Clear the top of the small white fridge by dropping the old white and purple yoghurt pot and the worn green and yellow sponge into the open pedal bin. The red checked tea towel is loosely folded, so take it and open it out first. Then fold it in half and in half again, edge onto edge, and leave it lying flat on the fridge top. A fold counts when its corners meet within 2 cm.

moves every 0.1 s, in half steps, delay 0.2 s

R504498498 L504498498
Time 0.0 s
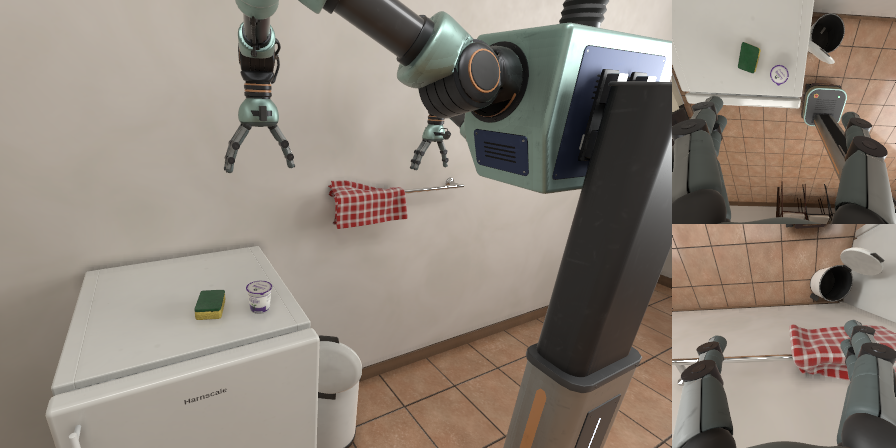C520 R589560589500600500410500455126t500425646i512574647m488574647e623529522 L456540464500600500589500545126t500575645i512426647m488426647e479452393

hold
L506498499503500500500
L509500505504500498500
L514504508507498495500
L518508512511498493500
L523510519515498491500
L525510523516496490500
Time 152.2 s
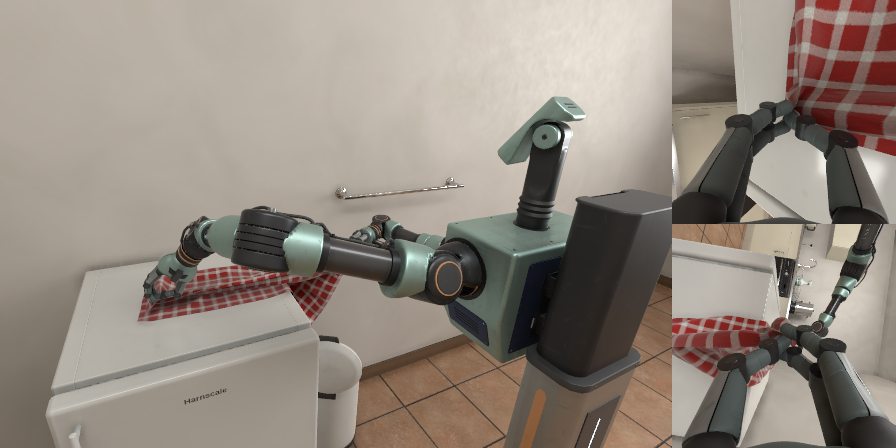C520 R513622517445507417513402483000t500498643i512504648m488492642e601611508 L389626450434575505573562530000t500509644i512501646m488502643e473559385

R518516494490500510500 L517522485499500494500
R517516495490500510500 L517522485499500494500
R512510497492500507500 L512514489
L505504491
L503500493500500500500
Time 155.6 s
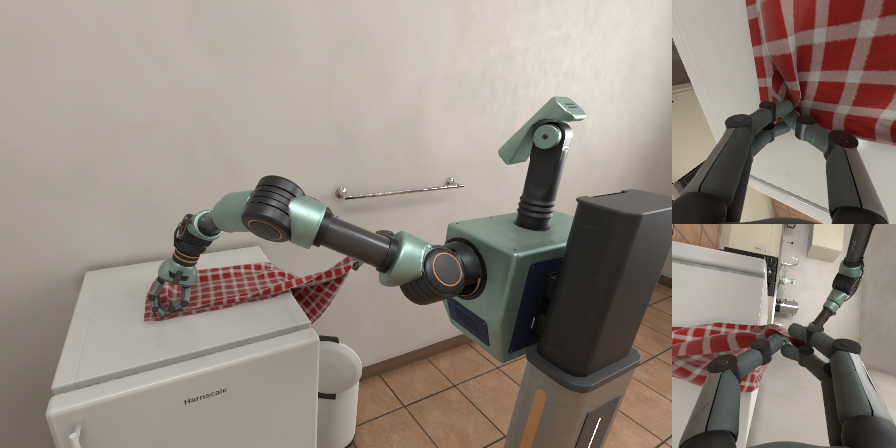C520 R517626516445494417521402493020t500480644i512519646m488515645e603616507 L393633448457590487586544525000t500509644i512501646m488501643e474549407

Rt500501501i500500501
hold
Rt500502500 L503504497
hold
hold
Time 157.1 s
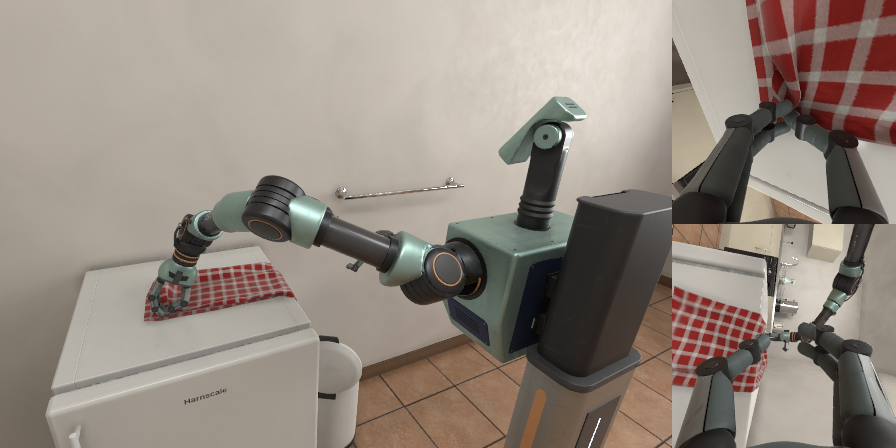C520 R518626517444493417520402495030t500476645i512523647m488523646e603616508 L393634448457590487586544525000t500509644i512501646m488501644e474549408

R546500542476524488500
R547498538477528487500
R545496531480530487500
R547496525483532486500 L503504497
R551494523484532485500
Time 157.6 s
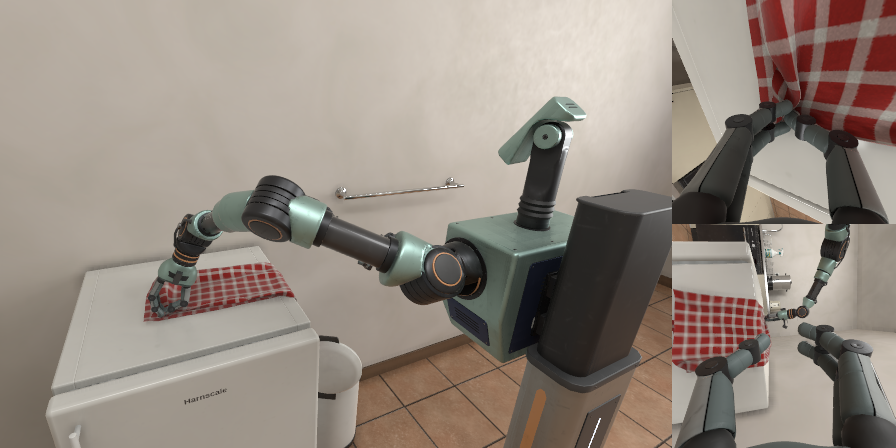C520 R528627528426485434510401512030t500476645i512523647m488523646e616635500 L393633448457590487586544525000t500509644i512501646m488501644e474549408

R561488520481530485500
R572484519478528485500
R577482519477524484500
R580482518475524483500
R581482517474524484500
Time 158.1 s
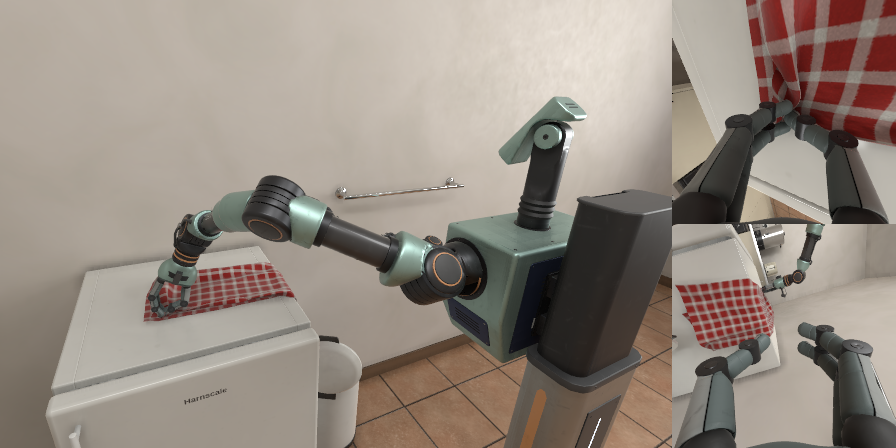C520 R545624534410488459500404528030t500476645i512523647m488523646e633650490 L393633448457590488586544525000t500509644i512501646m488501644e474549408

R577482516476526486500
R574482516477526484500
R576482514478526485500
R579480517477526484500
R579480517477526484500
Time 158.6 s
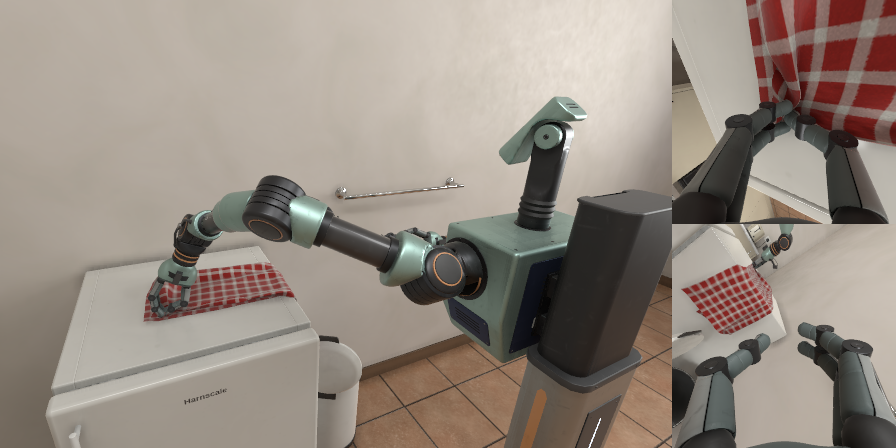C520 R565620540401496483495413548030t500476645i512523647m488523646e658654486 L393633448457590487586544525000t500509644i512501646m488501644e474549408

R577482516477526484500
R573484515478526485500
R566482514480524487500
R561484513482522488500
R551488510485518490500
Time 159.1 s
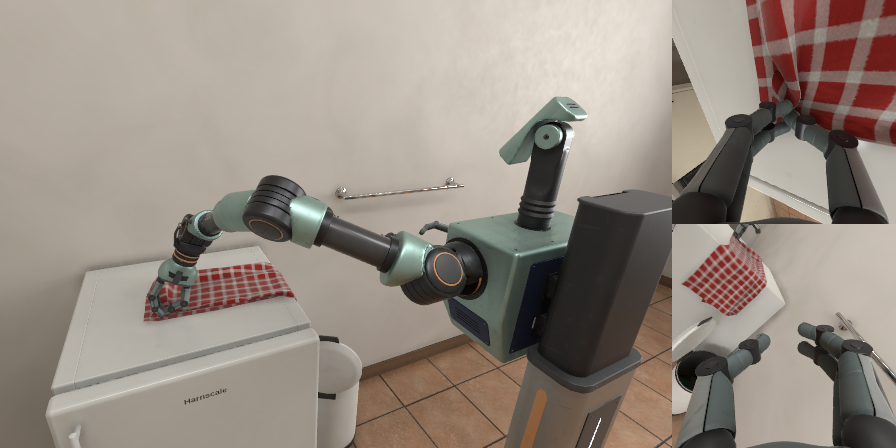C520 R584616545401510506496425566030t500476645i512523647m488523646e693643489 L393633448457590487586544525000t500509644i512501646m488501643e474549408

R538490507488512493500 L503506497
R520494503494506495500
hold
hold
hold
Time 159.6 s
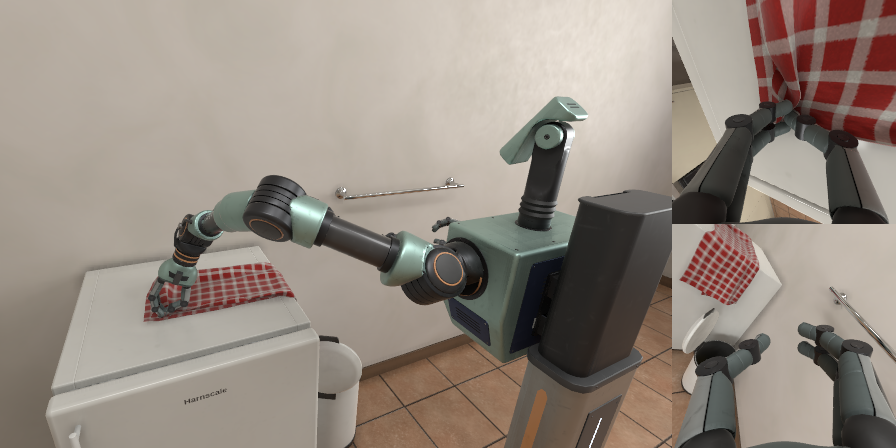C520 R592614547402517514498431572030t500476645i512523647m488523646e710626492 L393634448457589487586545525000t500509644i512501646m488501644e474549408

hold
R500498500
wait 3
L501504496505498497500
L501504496513494490500
L501506493518492487500
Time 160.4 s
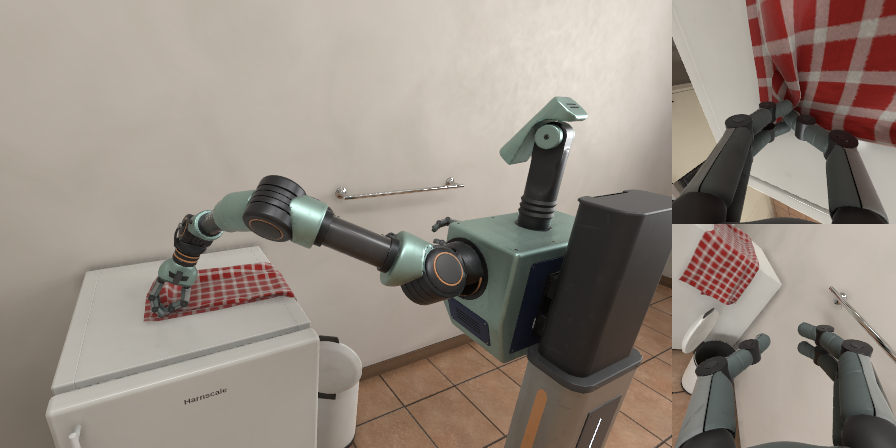C520 R592614547402517514498431572030t500476645i512523647m488523646e710627492 L393633448457590488586544525000t500509644i512501646m488501643e474549408

L501504493521492486500
L501504496523492485500
L501504496523492485500
L501504496523492485500
L499504494521490486500
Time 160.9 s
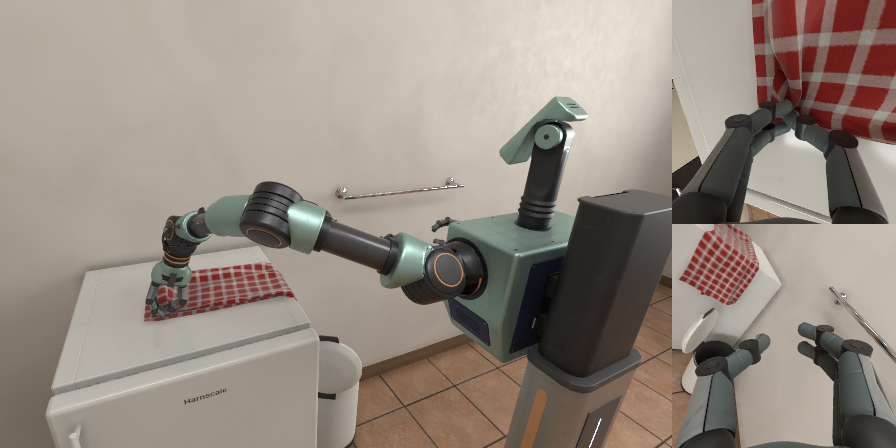C520 R592614547402517514498431572030t500476645i512523647m488523646e710627492 L393634448468595501588529538000t500509643i512501646m488501644e473552403

L501504493520490485500
L502502494521492483500
L501502496517494488500t500473483
L501502496509496495500
hold
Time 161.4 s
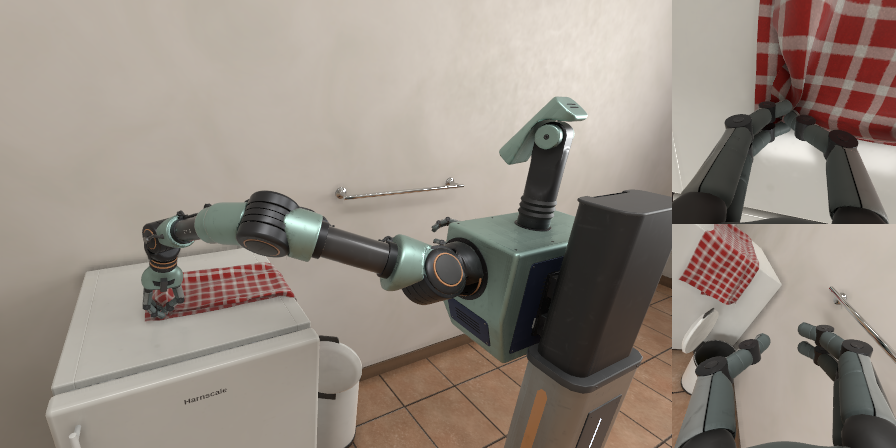C520 R592614547402517514498431572030t500476645i512523647m488523646e710627492 L393634447480596517587509548000t500508643i512500646m488502644e472555401

hold
hold
L501502496t500484491i500511492m500506495
L498502496t500507500i500486500m500483502
L497502495t500524502i500474501m500471503
L497502495t500528503i500467501m500470503
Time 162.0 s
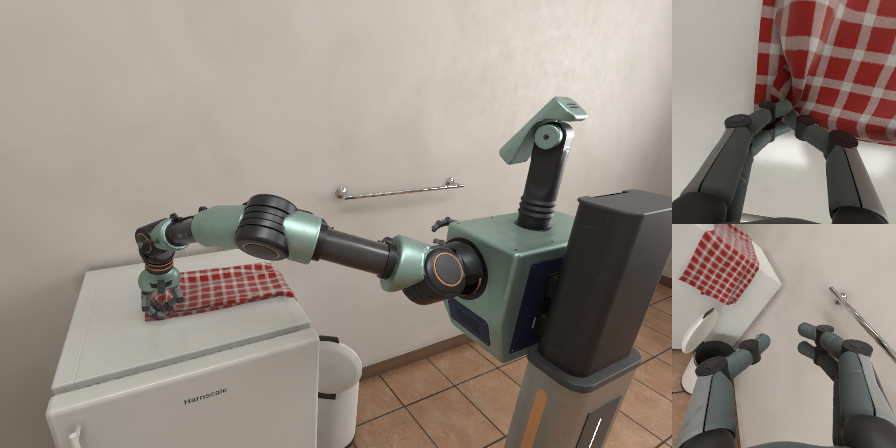C520 R592614547402517514498431572030t500476645i512523647m488523646e710627492 L392634447481596519587507549000t500508643i512499646m488501643e471556401

L497502495t500528502m500468501
R501500498 L498504496t500522501i500487500m500480500
L497504495t500517501m500493501
L497506495m500502501
L497506495500500500500
